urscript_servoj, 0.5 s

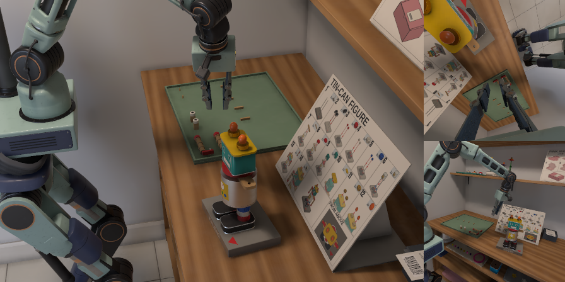R joints 25 24 -17 89 23 77 55, 455 -228 263, 7 29 -95, -97 23 0, 27. Torso joints 344. Base. Camera 222 -1551 1012, 14 83 -54, 98 -18 -4
servoj([0.4367, 0.4224, -0.2914, 1.5617, 0.4008, 1.3398, 0.9675])
rq_move(204)
set_torso([0.344])
set_base([0.000, 0.000, 0.0000])

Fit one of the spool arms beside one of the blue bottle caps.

servoj([0.5055, 0.5338, -0.1671, 1.7547, 0.6212, 1.3040, 0.6940])
rq_move(206)
set_base([0.000, 0.000, -0.0003])
